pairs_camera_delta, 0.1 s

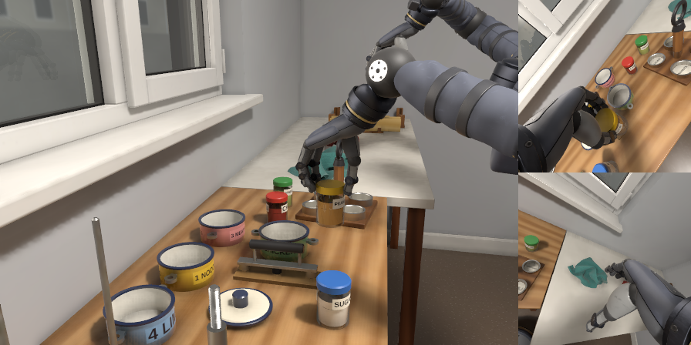R 361 -277 1181, 3 96 28, -78 -15 60, 96, tips 15 -12 123, 21 106 124, 4 106 125, -13 107 122, -28 104 102. L 128 22 752, 3 96 28, 78 15 -61, 45, tips 15 -16 125, 21 -76 126, 3 -77 125, -13 -70 122, -28 -72 109. Camera 413, -3 -96 -28

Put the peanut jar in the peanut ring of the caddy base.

R: position x=+0 y=+0 z=+0 | L: position x=-10 y=-28 z=+40 rotation rx=-0.4 ry=-11.0 rz=-3.3 grip=-15 thumb thumb_x=+1 thumb_y=-17 thumb_z=-3 index index_x=+0 index_y=+11 index_z=-2 middle middle_x=+0 middle_y=+7 middle_z=-1 ring ring_x=+0 ring_y=+0 ring_z=+0 little little_x=+0 little_y=+0 little_z=+0
